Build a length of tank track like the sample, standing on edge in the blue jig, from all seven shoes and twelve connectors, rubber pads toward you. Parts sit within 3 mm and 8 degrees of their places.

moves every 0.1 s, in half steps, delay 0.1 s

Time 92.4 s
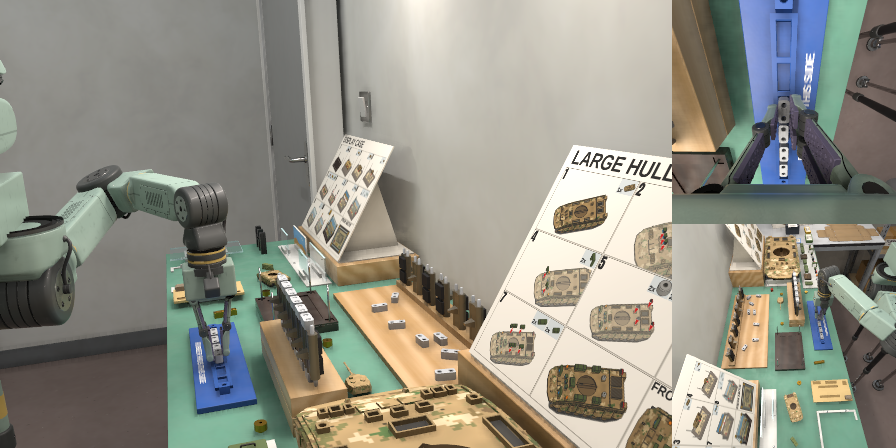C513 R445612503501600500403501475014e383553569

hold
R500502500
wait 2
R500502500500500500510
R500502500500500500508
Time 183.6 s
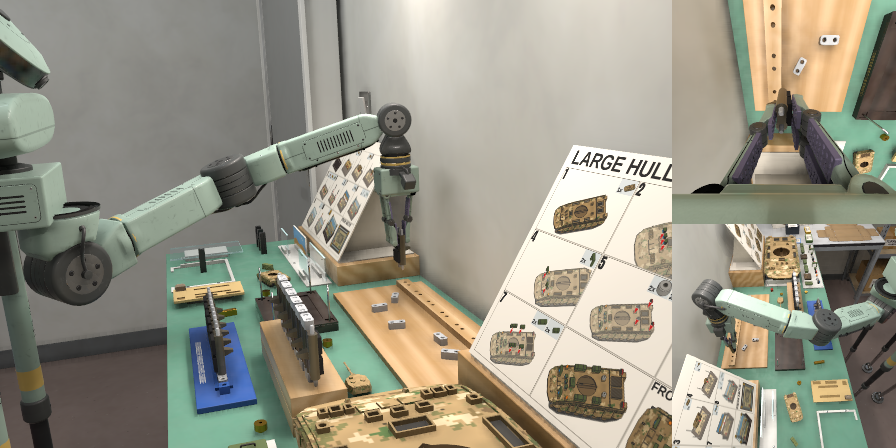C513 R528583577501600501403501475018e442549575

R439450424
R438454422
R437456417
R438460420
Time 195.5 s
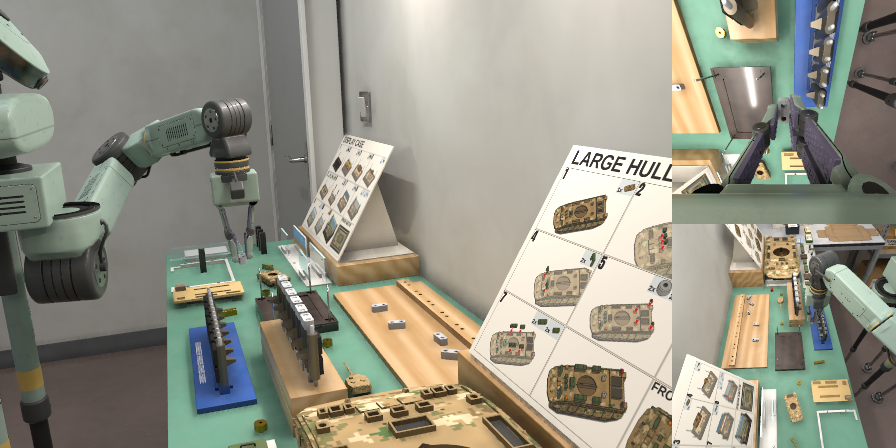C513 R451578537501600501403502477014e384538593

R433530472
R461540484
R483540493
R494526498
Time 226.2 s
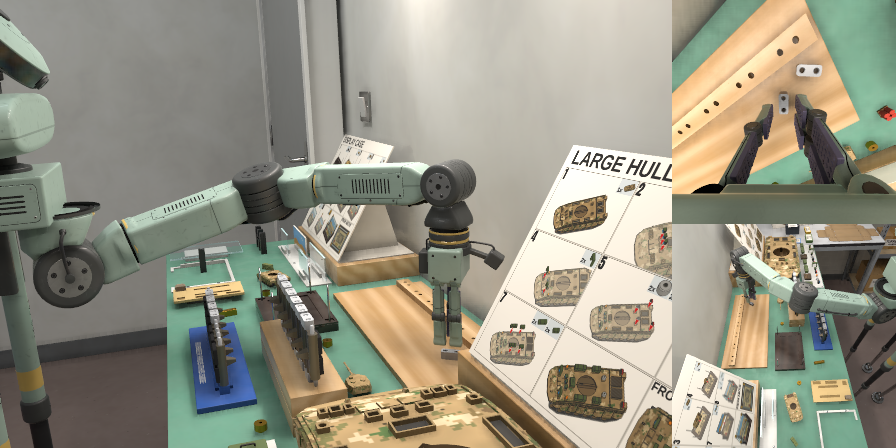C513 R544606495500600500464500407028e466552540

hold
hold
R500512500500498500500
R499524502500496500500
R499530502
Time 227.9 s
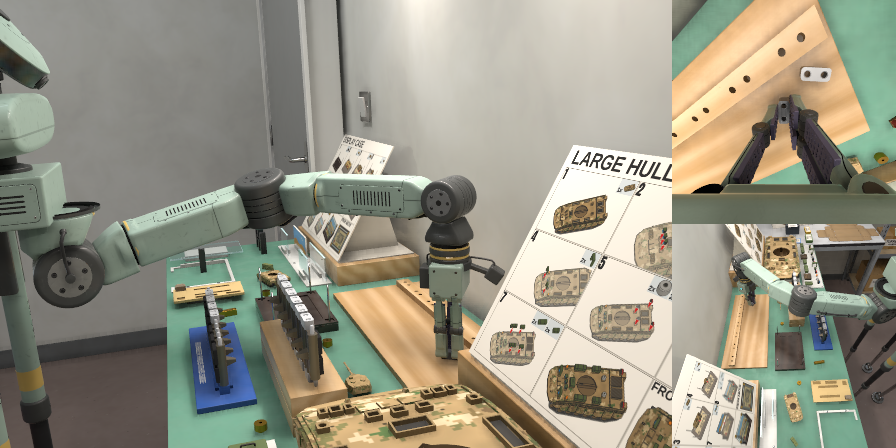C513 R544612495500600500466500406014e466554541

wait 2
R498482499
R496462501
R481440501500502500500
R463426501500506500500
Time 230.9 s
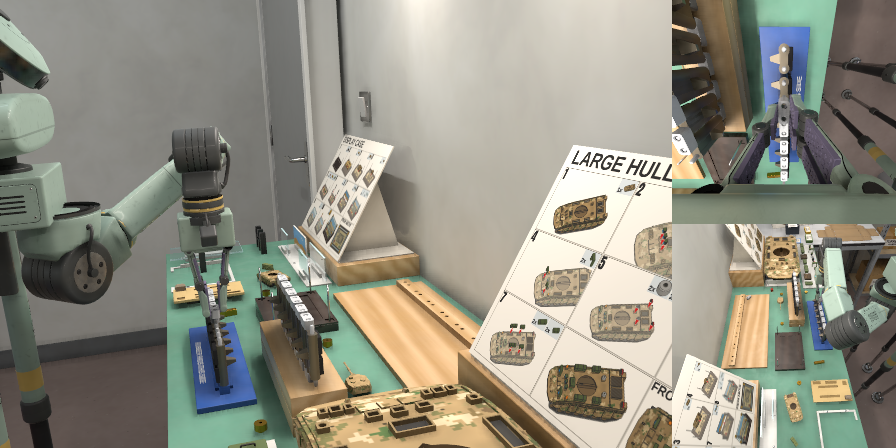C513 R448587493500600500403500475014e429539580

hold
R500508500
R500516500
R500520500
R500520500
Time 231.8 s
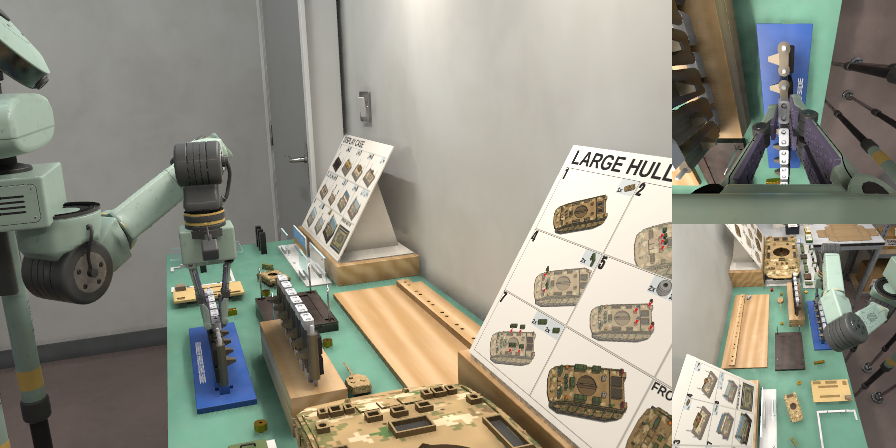C513 R448593493500600500403500475014e429542581

hold
R500502500500500500510
R500502500500500500508
hold
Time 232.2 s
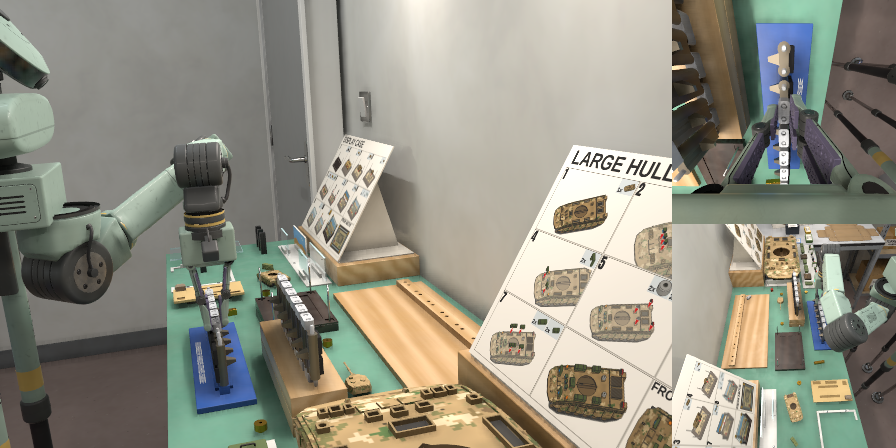C513 R448593493500600500403500475020e429542581

R500500500
R500492500
R500476500
R511454499
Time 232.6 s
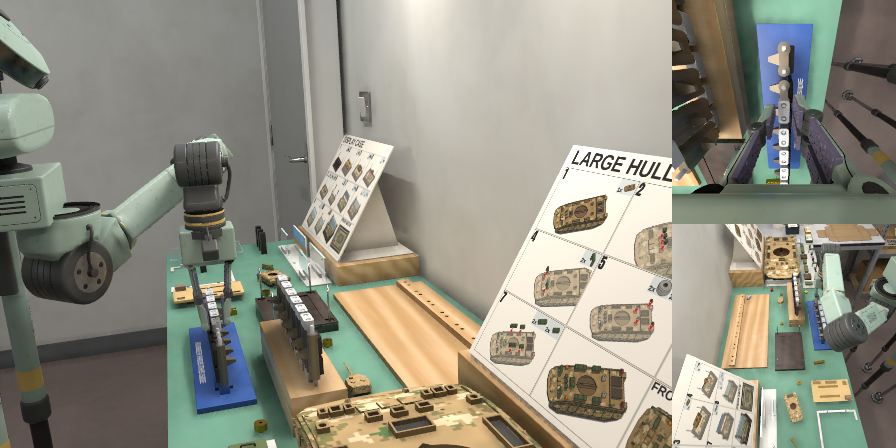C513 R448591493500600500403500475022e429541581

R528434497
R549428494500506500500
R570436492500512500500
R587450490500516500506
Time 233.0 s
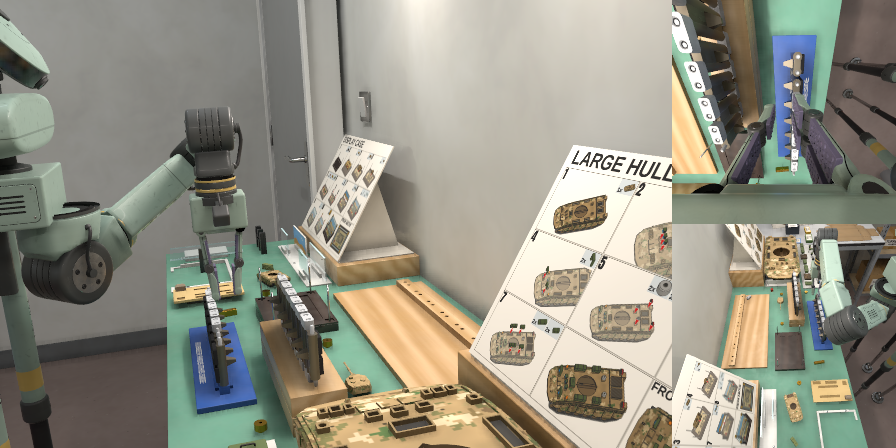C513 R459576492500600500402500479022e432537576

R593466491500518500500
R598476490500520500500
R602484490501520498500
R604492488501522498500
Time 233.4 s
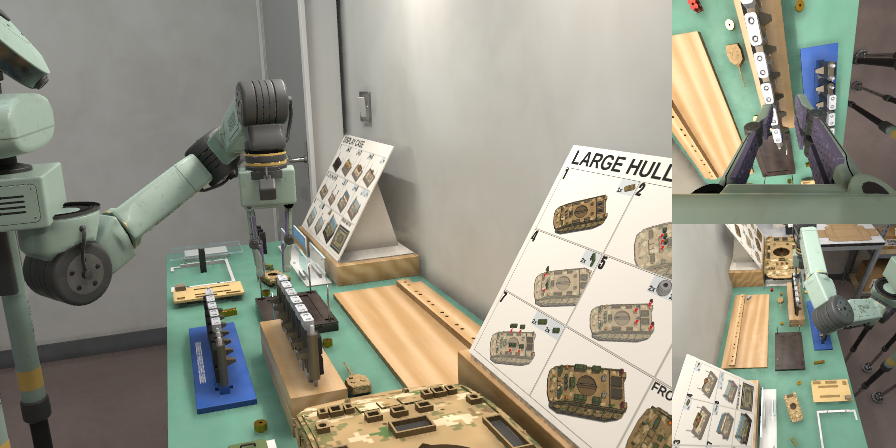C513 R477570491499600500400499492028e440537570

R603500488501522498500
R604506488501520498500
R602514490501520496500
R602524490501522496500
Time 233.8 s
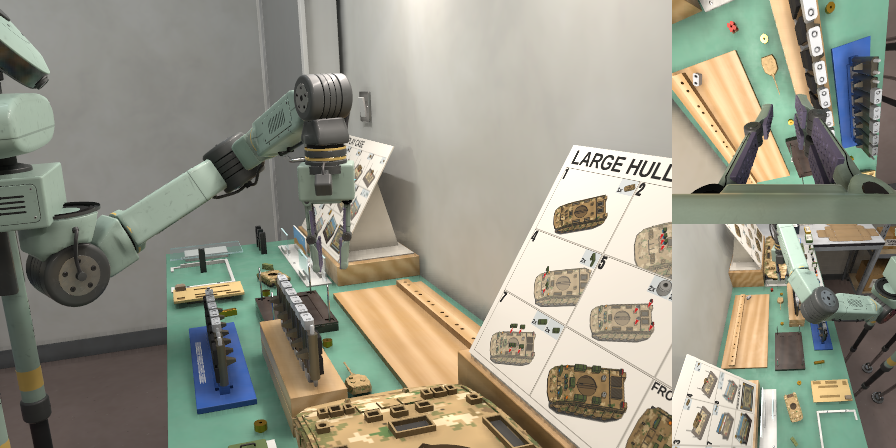C513 R502571488499600500400499509028e453540557

R602532490501522498500
R598538490501520498500
R598544490501520496500
R591548491501520496500
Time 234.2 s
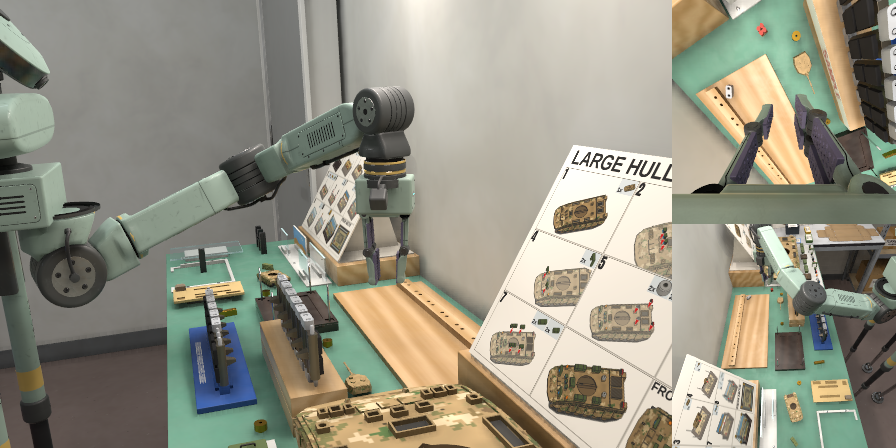C513 R523578486499600500403499524028e462545545

R591554491501522498500
R591558491499518498500
R587560490499512496500
R577566491501508496500
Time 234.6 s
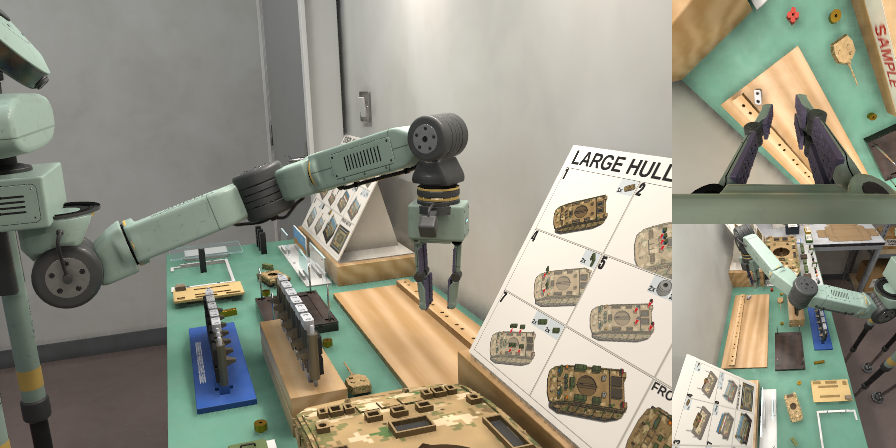C513 R543590484499600499407499537028e469552530

R562574493
R540570496
R521554499
R508536500
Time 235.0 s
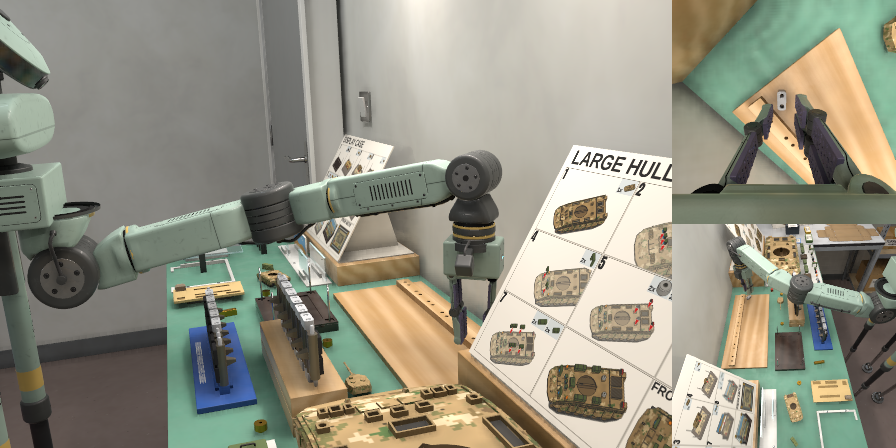C513 R552603483499600500408499538028e472557521

hold
hold
hold
hold
hold
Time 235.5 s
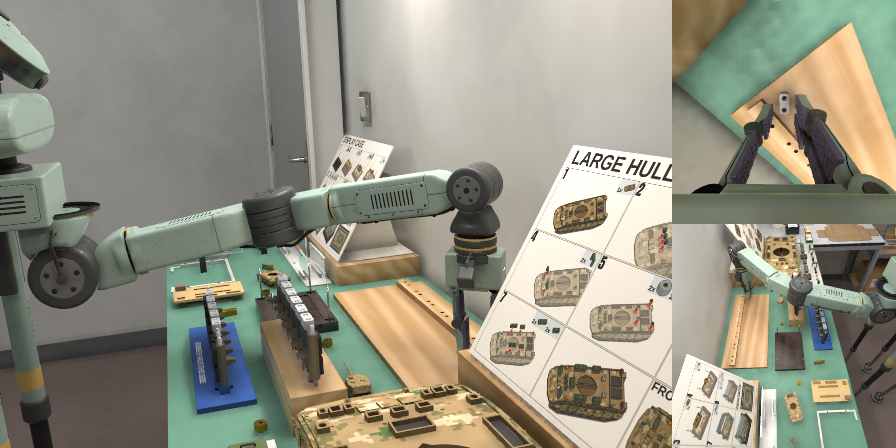C513 R552606483500600500408500538028e472560522

R494512498500498500500
R488522497500496500500
R490530497500496500500
R496528499
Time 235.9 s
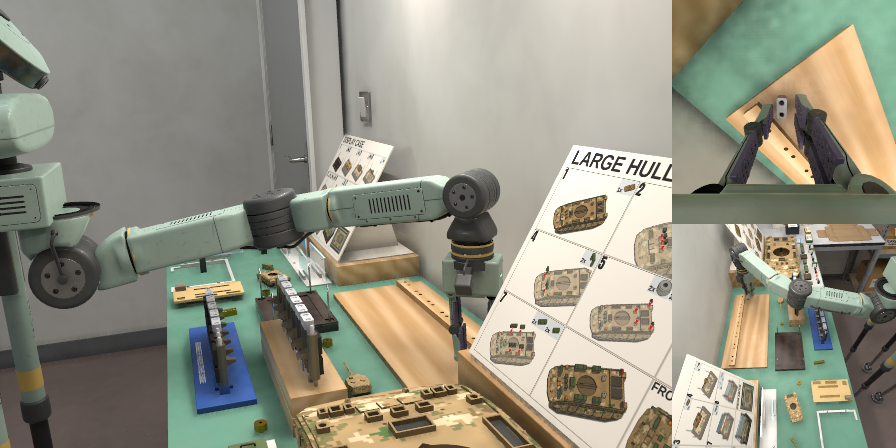C513 R551609483500600500407500536028e472561525

R500518500
hold
hold
R500500500500500500472
hold
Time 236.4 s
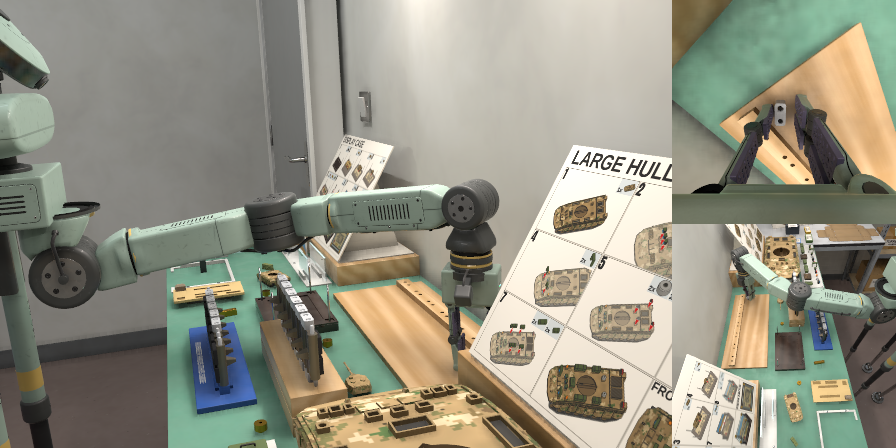C513 R550612483500600500407500536028e472563526

hold
hold
hold
hold
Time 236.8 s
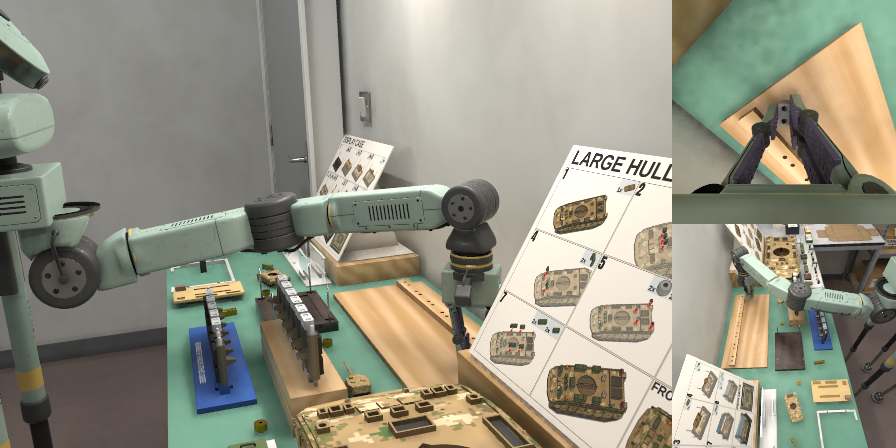C513 R551612483500600500407500536014e472563526

hold
hold
hold
hold
R500480500
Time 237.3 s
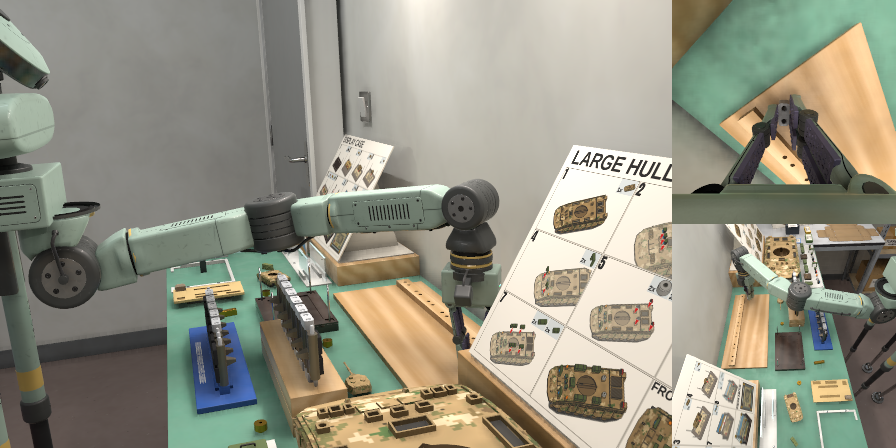C513 R551612483500600500407500536013e472563526

R496460501
R477438500500498500500
R457424499500496500500
R438422500500490500500
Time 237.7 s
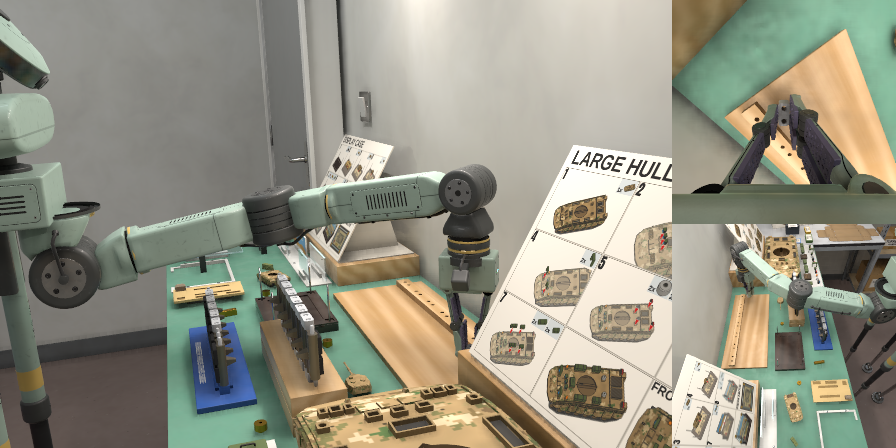C513 R547602483501600500406500535013e470556530

R423428501499484502500
R415430502499480502500
R413436502499480502500
R409440501499478504500e473474547
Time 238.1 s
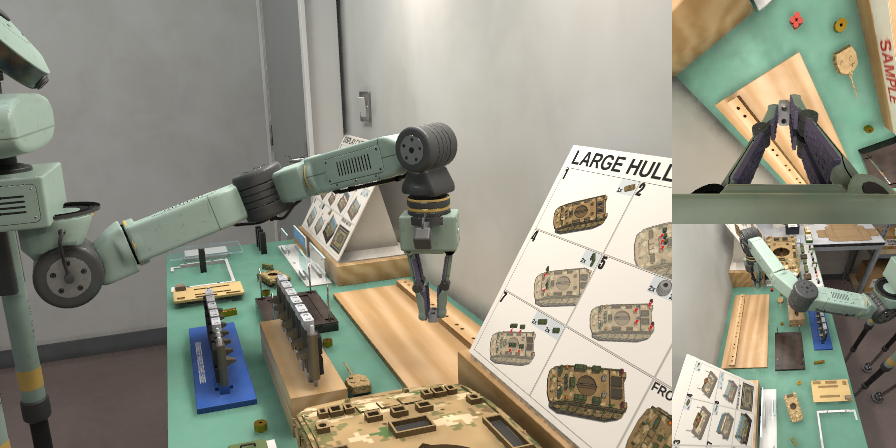C513 R533588483501600500403501525013e466550539

R407446500499478504500
R402452501499478502500
R399458500499478502500
R394468501499478504500
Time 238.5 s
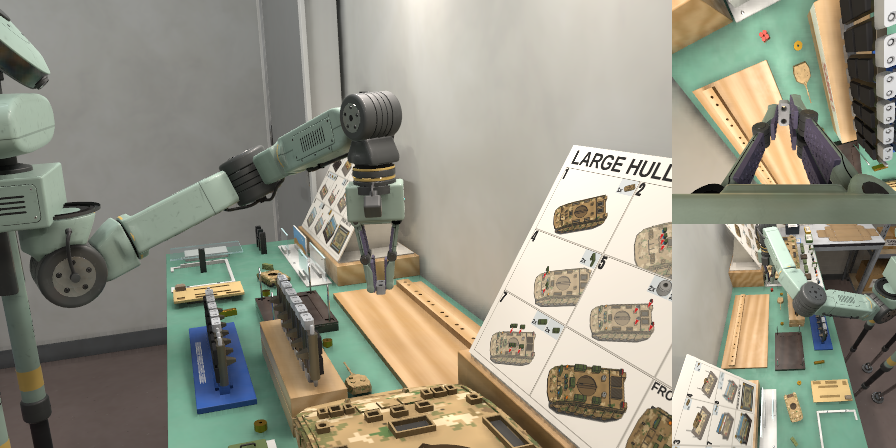C513 R513576483502600500400502509013e459544550

R394478501501478504500
R390488500501478502500
R388496500499478502500
R392504501499478504500
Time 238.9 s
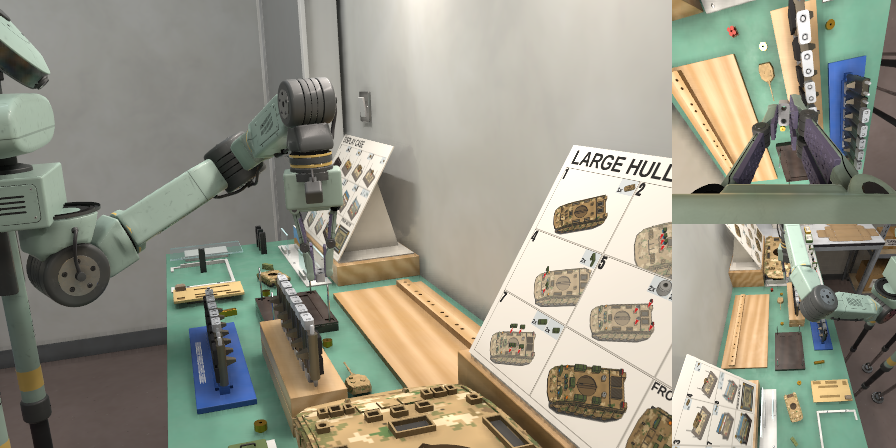C513 R489571483502600501400502493013e450538559

R392508501499478504500
R390512500499482502500
R394522501499486502500
R415544500
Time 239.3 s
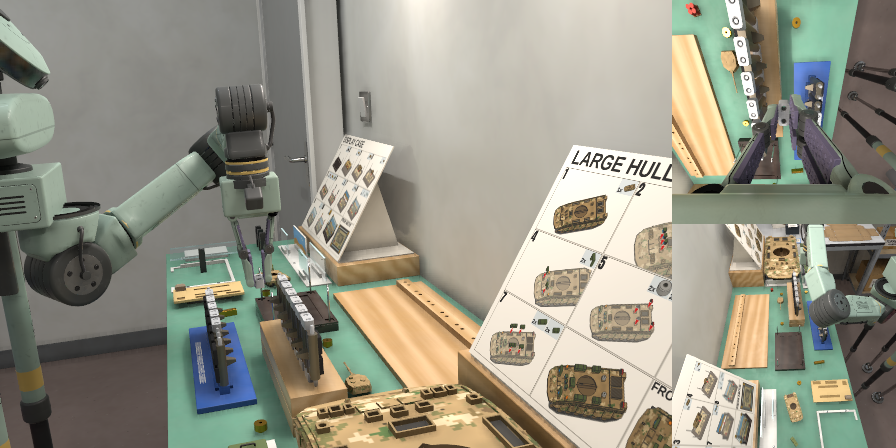C513 R463573483502600501403502477013e440534568

R438560500
R463558499
R485544500
R496526499
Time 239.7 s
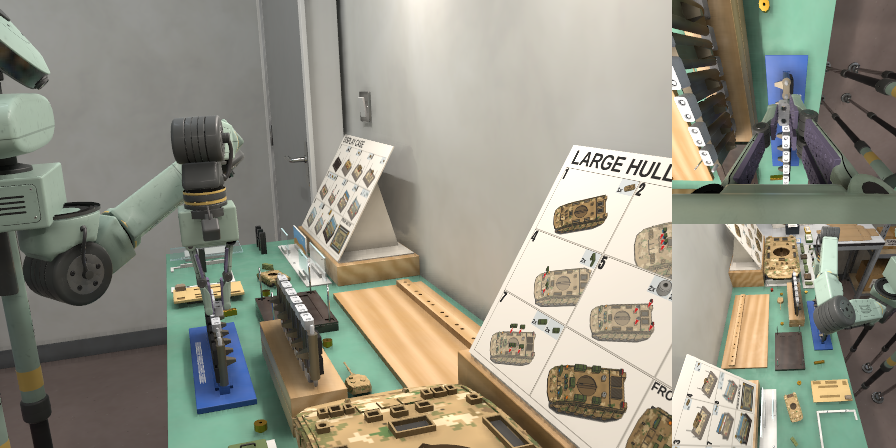C513 R451585483500600501403501475013e439538571

hold
hold
hold
hold
R499508502
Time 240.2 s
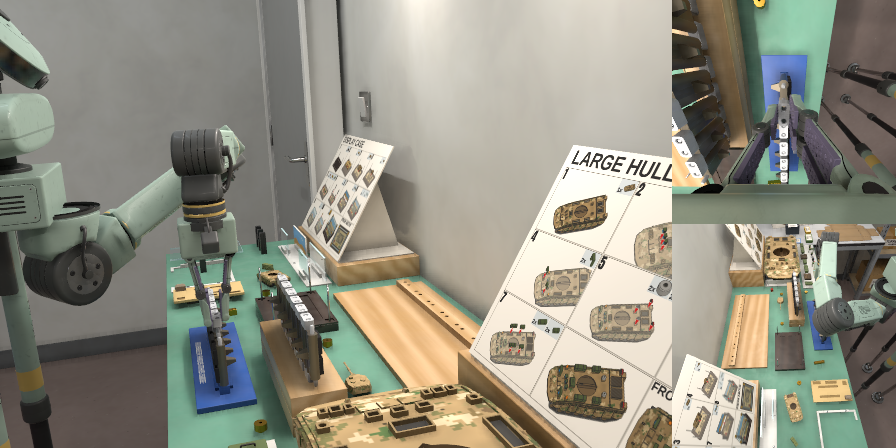C513 R451587483500600500403500475013e439538571

R499516502
R499520502
R500520500
R500518500
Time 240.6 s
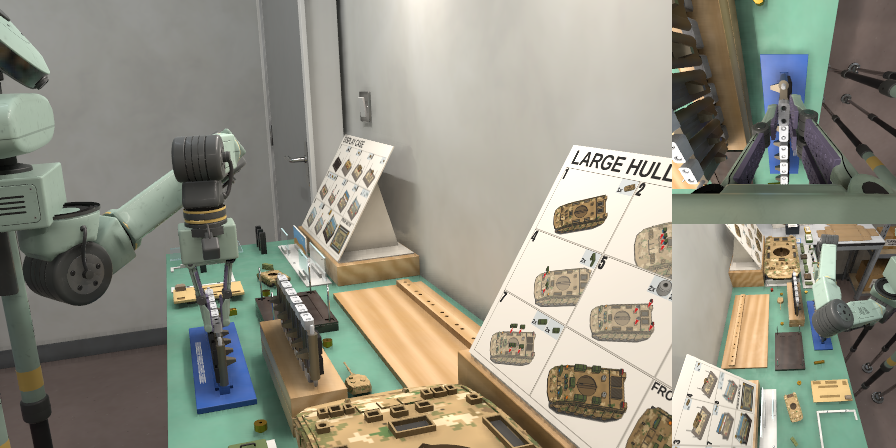C513 R451591483500600501403500475013e440540572

R500516500
R500510500
hold
hold
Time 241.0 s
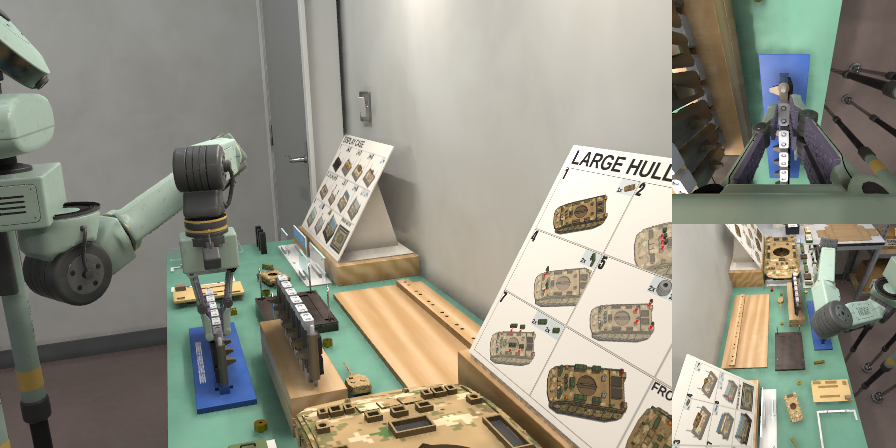C513 R451593483500600500403500475013e440540572

R500502500500500500510
R500502500500500500508
hold
hold
R500492500500500500518
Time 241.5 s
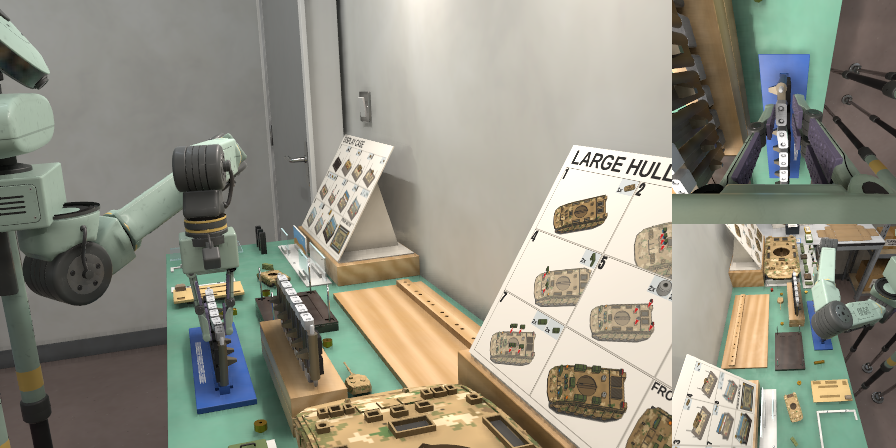C513 R451593483500600500403500475022e440540572

R500472500
R502450492
R505432481
R510428463e521470458
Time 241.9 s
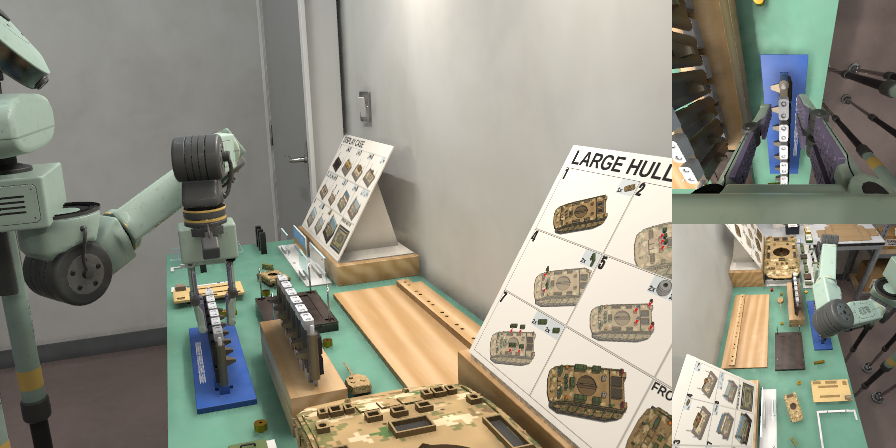C513 R451585482500600500403500475039e440536570

R514438446e549488440
R515450442e550492437
R513466452
R506480470
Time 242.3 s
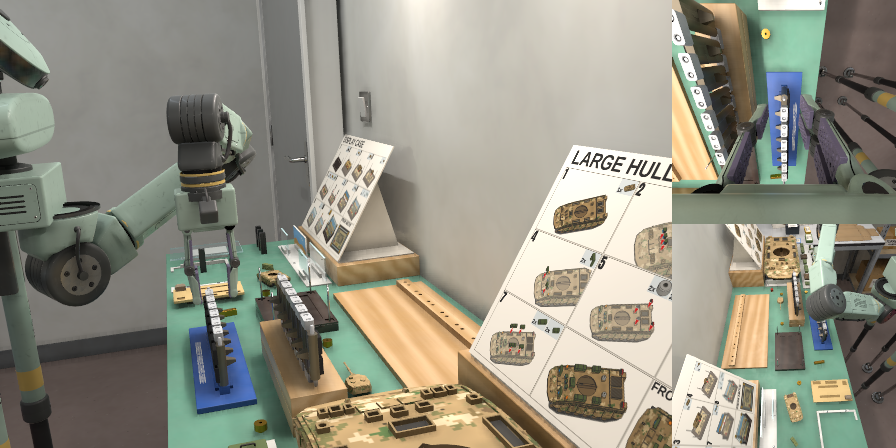C513 R454573472500600500403500475040e447534560

hold
R501498496
hold
hold
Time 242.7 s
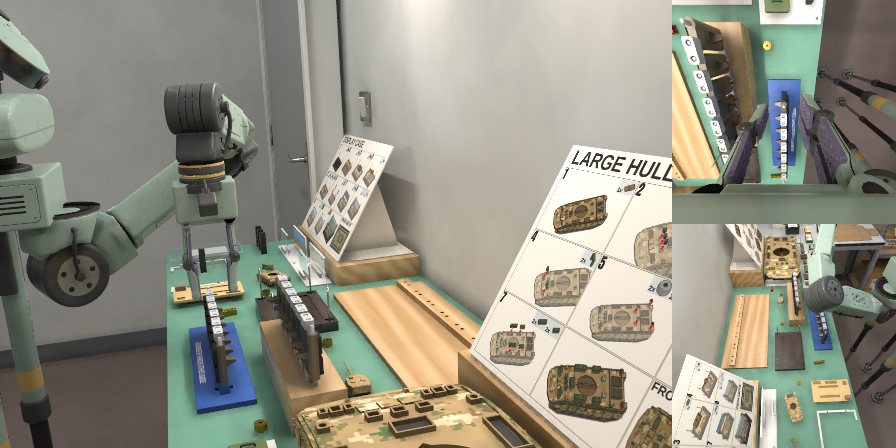C513 R455571469500600501403500475040e449532556

hold
hold
hold
hold
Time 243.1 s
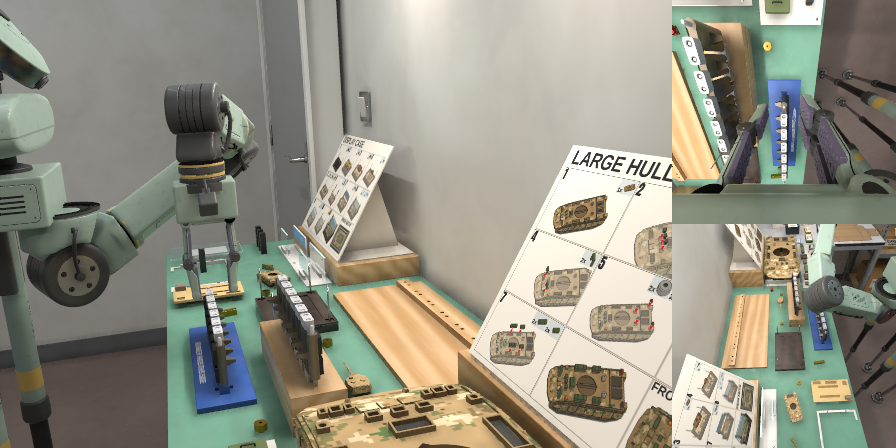C513 R455571468500600500403500475040e449532556

hold
hold
hold
hold
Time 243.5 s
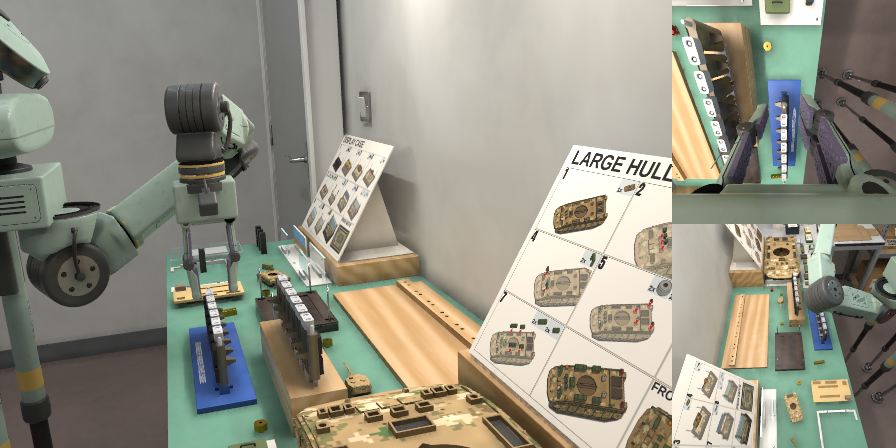C513 R455571468500600500403500475040e449532556

done
